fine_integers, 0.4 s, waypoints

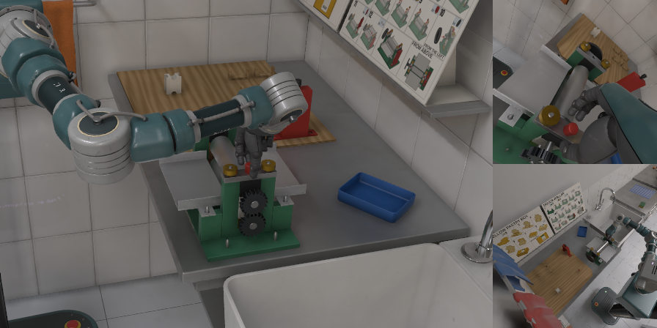R 453 -375 1027, 0 0 -100, 5 100 0, 37, tips 15 21 124, 24 73 126, 6 73 125, -10 40 66, -22 39 59. Base. Camera -12 -1479 1739, 33 79 -51, 93 -35 6
45335,-37530,102701,788,31401,38,3732,1504,2086,12410,2362,7325,12576,640,7311,12543,-1003,4022,6597,-2155,3866,5946,0,0,0

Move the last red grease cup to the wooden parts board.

45285,-37491,102735,818,31415,59,2862,1504,2586,12510,2362,6725,12576,640,6811,12543,-1008,4037,6592,-2131,3865,5948,-14,-1,1
